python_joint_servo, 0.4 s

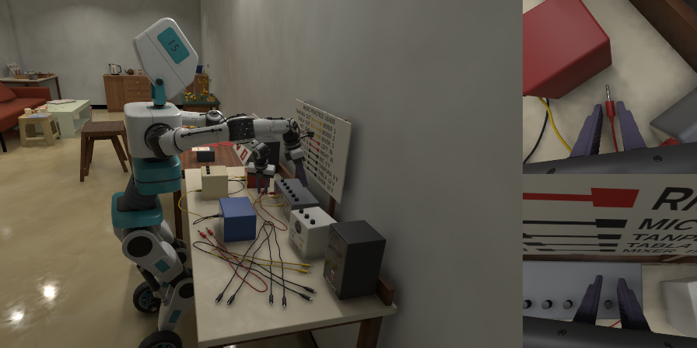R joints 112 42 -116 83 91 -70 57, 616 -303 165, 33 -10 -94, -29 -96 0, 26. L joints 90 -16 -116 50 88 -80 121, 545 -31 16, 21 29 -93, 80 -60 0, 26. Torso joints 319. Base. Camera -70 -1411 696, 37 85 -36, 92 -39 4
right.servo_j([1.949, 0.735, -2.020, 1.440, 1.582, -1.220, 0.987])
right.gripper.move(0.026)
left.servo_j([1.563, -0.278, -2.022, 0.869, 1.534, -1.405, 2.103])
left.gripper.move(0.026)
torso.move(0.319)
base.move(0.000, 0.000, 0.000)

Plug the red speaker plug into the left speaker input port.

right.servo_j([1.950, 0.735, -2.020, 1.440, 1.582, -1.221, 0.986])
left.servo_j([1.565, -0.276, -2.021, 0.873, 1.534, -1.405, 2.105])
left.gripper.move(0.000)
